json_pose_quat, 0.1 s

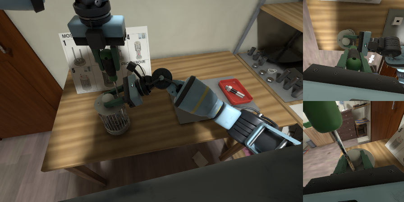R 511 74 946, 2 95 -31, 100 -3 -1, 40. L 507 34 1094, 1 0 -100, -21 -98 0, 32. Base. Head -12 52. Camera 171 -16 1339, 60 -13 -79, -21 -98 0
{"right": {"position": [0.511, 0.074, 0.946], "rotation": [0.413, -0.581, -0.562, -0.419], "gripper": 0.040}, "left": {"position": [0.507, 0.034, 1.094], "rotation": [0.002, -0.995, 0.104, -0.006], "gripper": 0.032}, "base": [0.000, 0.000, 0.000], "head": [-0.209, 0.909]}

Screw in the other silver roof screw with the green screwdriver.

{"right": {"position": [0.511, 0.074, 0.945], "rotation": [0.412, -0.582, -0.562, -0.419], "gripper": 0.001}, "left": {"position": [0.508, 0.033, 1.093], "rotation": [0.005, -0.991, -0.131, -0.008], "gripper": 0.000}}
